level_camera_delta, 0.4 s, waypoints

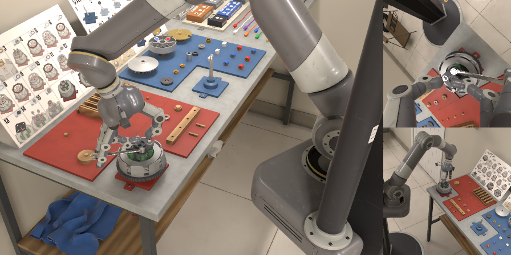R -118 739 897, 37 92 8, -90 38 -21, 14, tips 0 -20 158, 30 124 157, 0 17 160, -30 124 157. Base. Camera 862, 0 61 79, 100 -1 0

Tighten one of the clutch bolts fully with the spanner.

R498499488499486503499t500500500i500511490m500500500r500499501 B500500499
